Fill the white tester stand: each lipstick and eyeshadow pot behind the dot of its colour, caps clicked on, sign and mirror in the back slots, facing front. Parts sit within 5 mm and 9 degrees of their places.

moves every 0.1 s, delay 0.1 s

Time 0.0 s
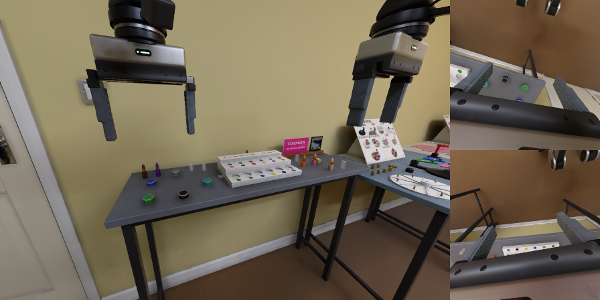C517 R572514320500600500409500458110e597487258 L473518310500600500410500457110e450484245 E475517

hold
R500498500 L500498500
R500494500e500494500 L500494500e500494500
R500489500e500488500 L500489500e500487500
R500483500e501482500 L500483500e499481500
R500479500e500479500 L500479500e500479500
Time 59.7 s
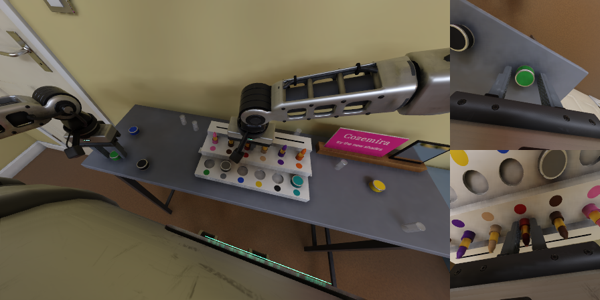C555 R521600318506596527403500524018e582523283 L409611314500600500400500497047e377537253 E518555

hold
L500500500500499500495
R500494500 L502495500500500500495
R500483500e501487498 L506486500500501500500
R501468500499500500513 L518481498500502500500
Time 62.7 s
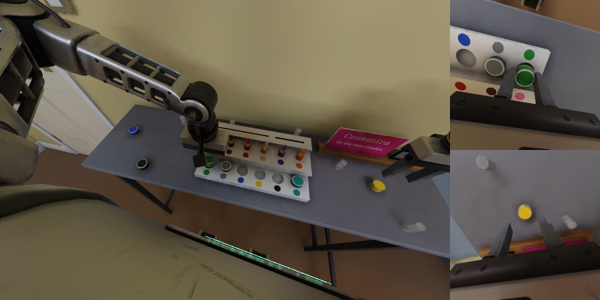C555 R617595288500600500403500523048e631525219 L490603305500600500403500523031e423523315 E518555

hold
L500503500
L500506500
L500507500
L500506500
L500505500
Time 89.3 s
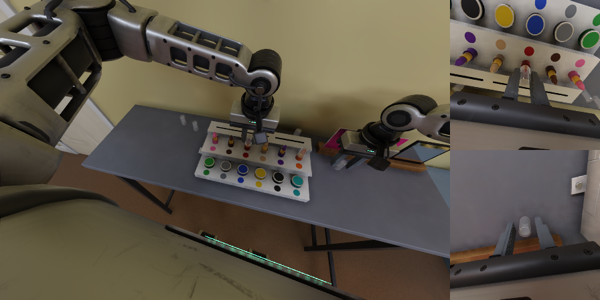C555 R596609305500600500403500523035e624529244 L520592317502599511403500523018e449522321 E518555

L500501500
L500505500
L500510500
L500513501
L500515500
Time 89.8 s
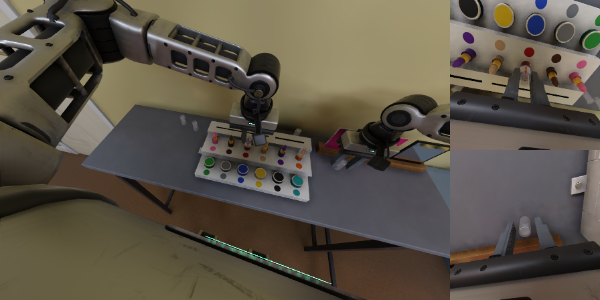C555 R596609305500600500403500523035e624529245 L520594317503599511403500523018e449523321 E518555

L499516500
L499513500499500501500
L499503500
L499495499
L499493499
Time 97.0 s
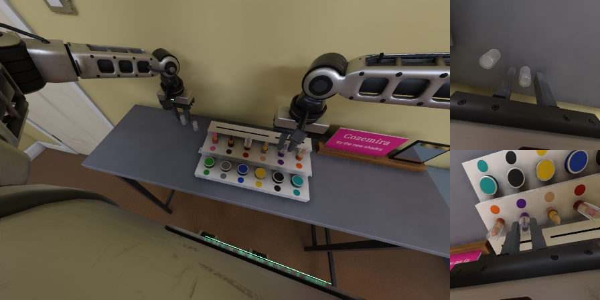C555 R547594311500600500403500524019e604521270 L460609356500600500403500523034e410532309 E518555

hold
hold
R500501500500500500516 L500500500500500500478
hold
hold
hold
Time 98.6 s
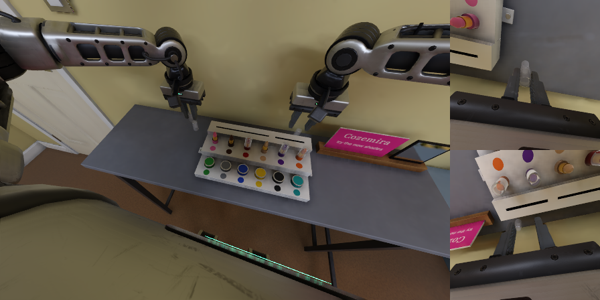C555 R559585326503599515403500524035e606517267 L475591341502600509403499523018e408525308 E518555

R523518528507500498500 L531482469503500498500
R515516518506499498500 L529484470503500499500
R507512509 L527488473503500499500
R502506503502500500500 L519496481502500499500
R500502501 L510504490501500499500
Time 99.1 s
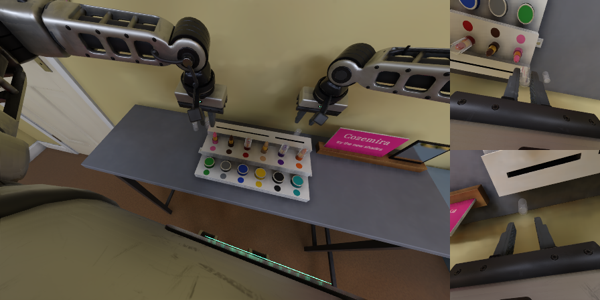C555 R569594339506596526403500523035e607523268 L491583325503599517403499523018e417520313 E518555

L504505496
L501502499
hold
hold
R500511500e498501502 L500508500
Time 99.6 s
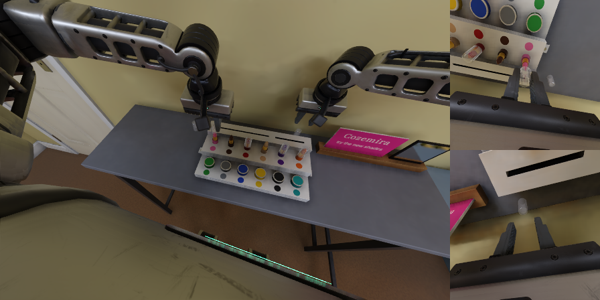C555 R569594339506596527403500523035e607523268 L494584322504598517403500523018e420521314 E518555

R501523499500500499500 L500516500501500499500
R501530500 L500516500
R500529500 L500510500
R500521500 L500507501e503499501
R500512500 L500505502499500501500e502498501
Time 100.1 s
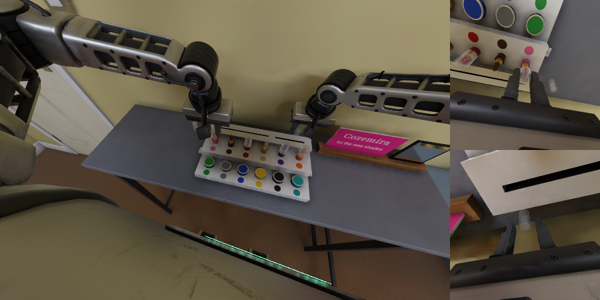C555 R570607339507596527403501523035e606528269 L494590322505598518403501523018e420523314 E518555

L501503503496501501500
L501503503492500502500
L501503502489500502500
R500500500 L500504500488500503500
L500502500492500502500
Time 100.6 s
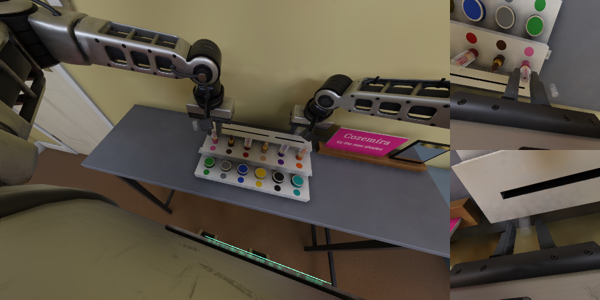C555 R570608339507596527403500523035e605530269 L494592323502600505403501523018e422524315 E518555

hold
hold
hold
L500506500
L500512500
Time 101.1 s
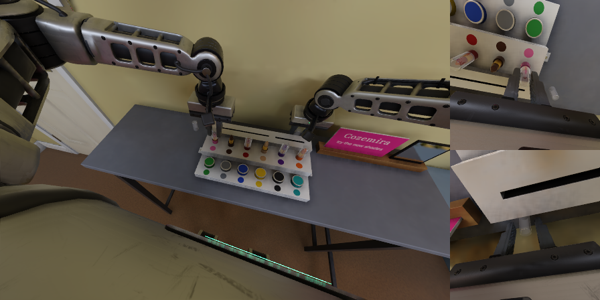C555 R570608339507596527403500523035e605530269 L494592323501600501403501523018e423524316 E518555

L500514500
L500514500
L500515500
L500513500
L500505500
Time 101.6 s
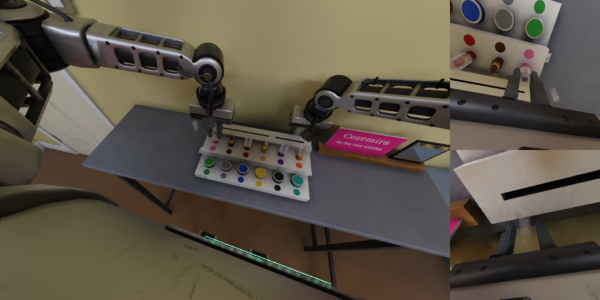C555 R570608339507596527403500523035e605530270 L494594324501600501403500523018e423525316 E518555

R500501501 L500496500
L500494500
hold
hold
L500500500
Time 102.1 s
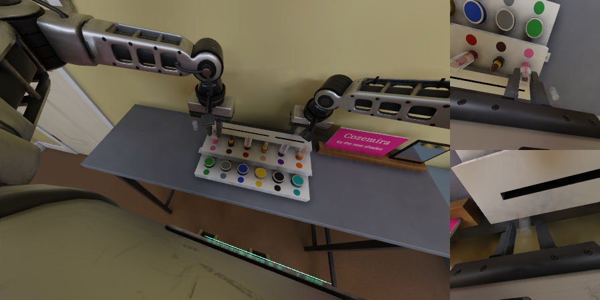C555 R570608339507596527403500523035e605530269 L494592323501600501403501523018e423525316 E518555

hold
L500502500
L500504500
L500505500
L500503500
hold
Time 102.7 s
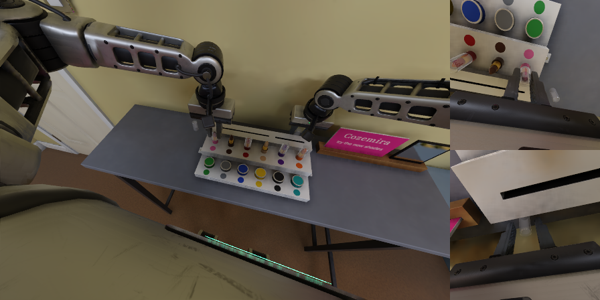C555 R570608339507596527403500523035e605530269 L494594323501600501403501523018e423525316 E518555

R500500500500500500478 L500501500500500500517
hold
hold
hold
R500498500 L500498500
R500491500 L500490500
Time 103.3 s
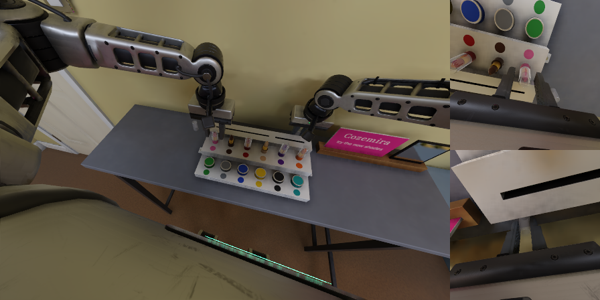C555 R570608339507596527403500523019e605530269 L494594323501600501403500523035e423525316 E518555

R498481499501500500490 L499481501
R492469495503500499500 L495471506
R485461490504500499500e504476494 L489469513e489483494
R477463483504500499500e502475496 L480485523e486492492
R470470478504500499500 L473505531499500501500
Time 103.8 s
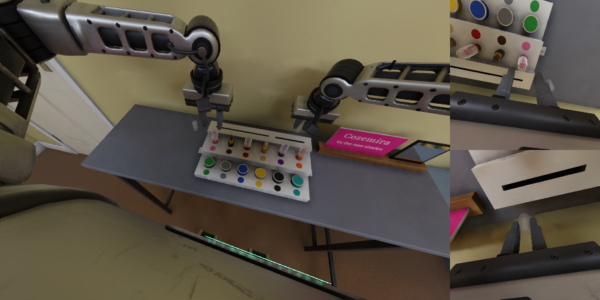C555 R566596337508595531403500523019e607523267 L492583326501600501403501523035e420520314 E518555

R465478476504500499500 L469516536
R463482475504500499500 L469517536
R462487473504500499500 L472518532
R462490473504500499500e483488511 L476518527
R464493474504500499500 L485516518
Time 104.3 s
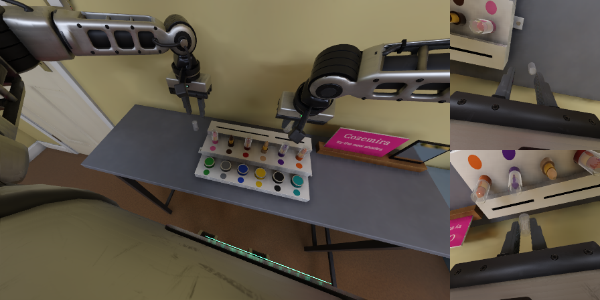C555 R548584324509592538403500523019e604515269 L477589343500600500403500523035e413524311 E518555

R468496477503500499500 L494513508
R477501484502500500500 L499507502
R487505491
R495504496
R499502499500500500500
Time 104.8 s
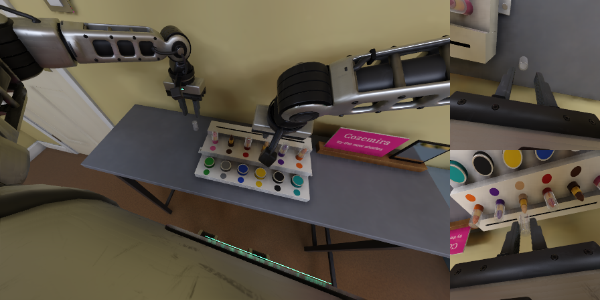C555 R534582313510590543403500523019e595512274 L472594348500600500403500523035e412527310 E518555

hold
hold
R500508500 L502512499
R500515500501501500500 L503524499
R500515500 L502530499
R500510500 L501528500
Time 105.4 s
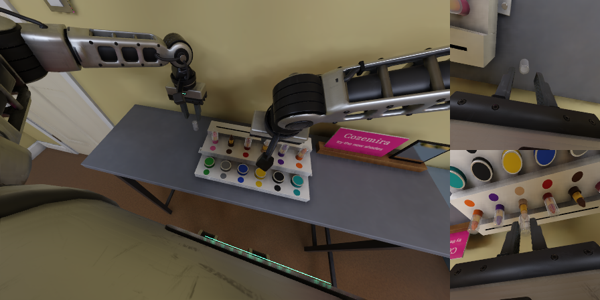C555 R533586313511589543403500524019e595515275 L473599348500600500403500523035e413529311 E518555

R500507501 L500521500e504506502
R500505502499500500500 L500512500e502502501
R501503503496500501500 L500505500e500500500
R501503503493500502500
R501503503489500503500
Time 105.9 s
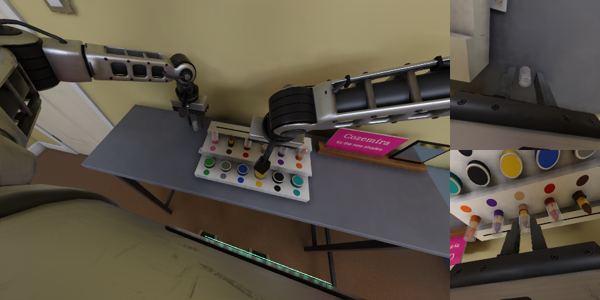C555 R534590314511590541403500524019e594517276 L473609348500600500403500523035e415532312 E518555

R500504501487499503500
R499503500492499502500
R499501500497500501500
hold
hold
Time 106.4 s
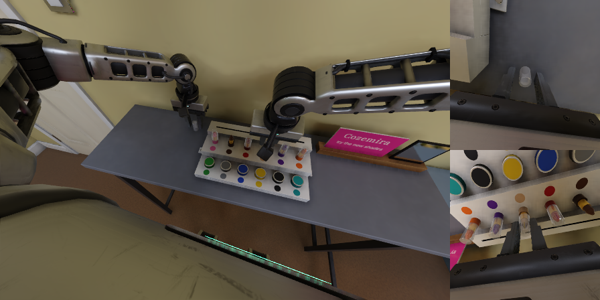C555 R534591314507596527403500523019e595519276 L473609348500600500403500523035e415532312 E518555

R500506500e498499501
R501511500
R501512501
R501514501
R501515502
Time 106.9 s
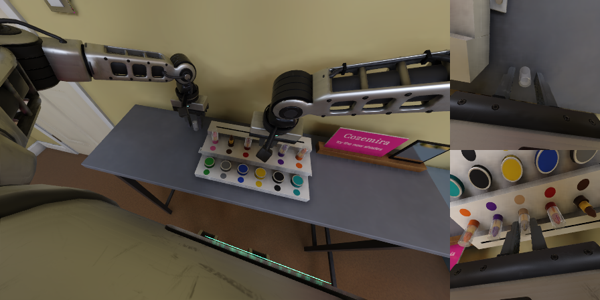C555 R534593315507596528403500523019e595519277 L473609348500600500403500523035e415532312 E518555

R501513501
R501505500
R501496500
R501494499
hold
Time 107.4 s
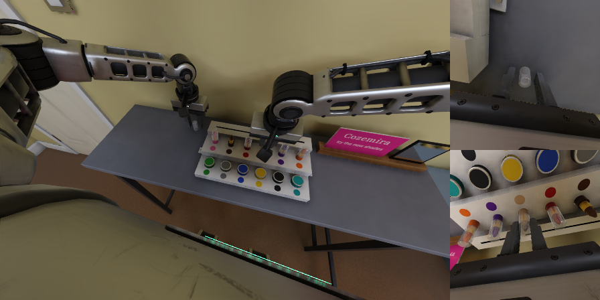C555 R534593314507596527403500523019e595519276 L473609348500600500403500523035e415532312 E518555

hold
hold
R500502500
R500504500
R500504500
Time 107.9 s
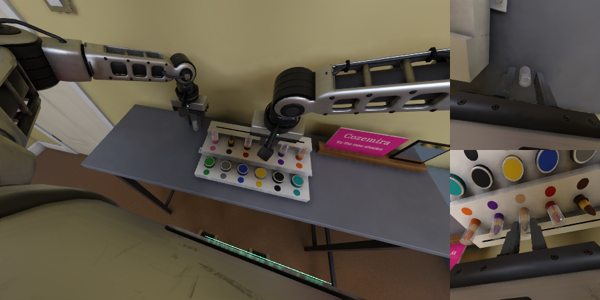C555 R534592314507596527403500524019e595518276 L473609348500600500403500523035e415532312 E518555

R500503500
hold
hold
R500501500500500500516 L500501500500500500477
hold
L500500500
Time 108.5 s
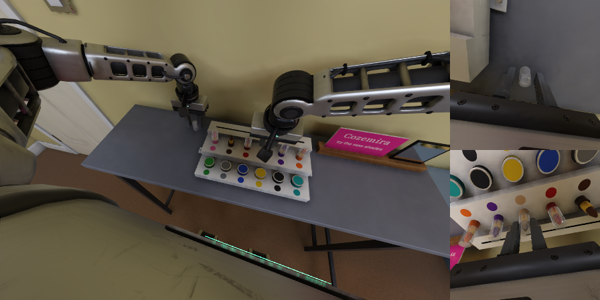C555 R534593314507596527403500524027e595519276 L473609348500600500403500523024e415532312 E518555

hold
R500495500500499500500 L500495500
R500486500500497499500 L501485500501500500500
R502477500499492499489 L505473497503500500490
R506471500498486499500 L511462491504500499500
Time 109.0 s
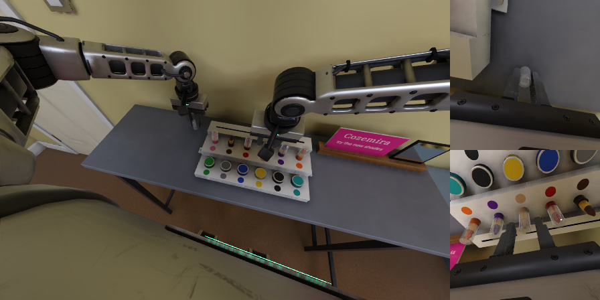C555 R534591314507596527402501522035e595518276 L473606348500600501403500523019e414531311 E518555

R513471500497483498500e514482486 L518459484504500499500
R520474501497482498500 L525463478503500499500
R526480502497482498500 L530471474503500499500
R531487502496482498500 L534477471504500499500
R533493501496481498500 L536482469504500499500e521486509
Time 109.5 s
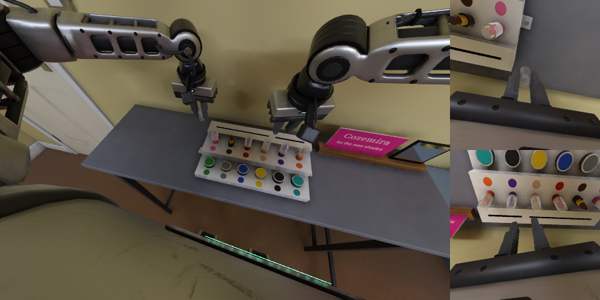C555 R542577315502597524400504492024e604511268 L484587339502600508403500523018e415523312 E518555

R534497501497481498500 L536485468504500499500
R535500502497482498500 L535490468504500499500
R535501502497482498500 L533497470504500499500
R534501501497481497500 L526504478503500499500
R534501501497481497500 L515510488
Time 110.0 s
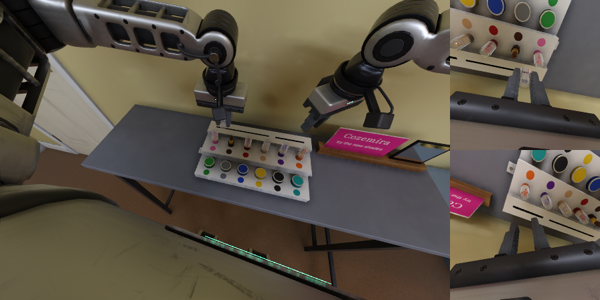C555 R560575315498598518409505459024e614514258 L503580322503599516403499523018e429518317 E518555

R534502501497481498500e510503486 L506510495
R535502502497482498500e510502485 L501505499500500499500
R535501502497482498500e507502489 L500501500
R535502501497481497500
R535502501497481497500
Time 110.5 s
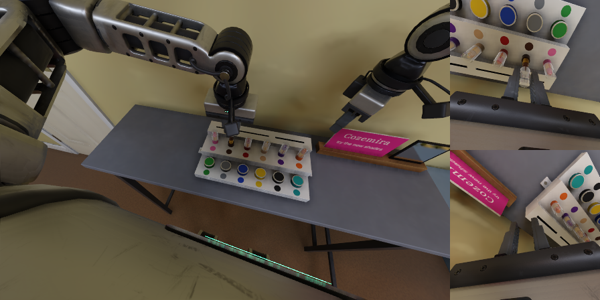C555 R579576316497599511428505430024e620516250 L507584319504598518403500523018e434519318 E518555

R535502502497481498500
R535502502497481498500
R535503501497482498500
R534505501497482498500
R532507501497483498500
